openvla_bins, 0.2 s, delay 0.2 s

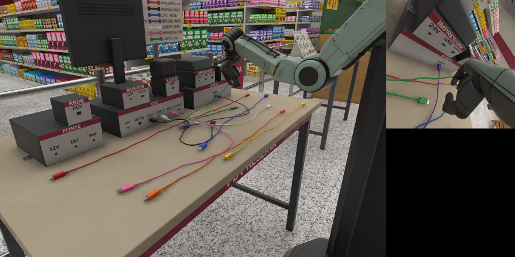R 189 -198 1182, 37 80 47, -25 -40 88, 13, tips 22 34 129, 23 79 131, 8 53 89, -13 48 79. Base. Camera 365, -3 -93 -37

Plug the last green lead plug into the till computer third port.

126 141 125 134 114 105 29 128 128 128 128 128 128 128 128 128 128 128 128 128 128 128
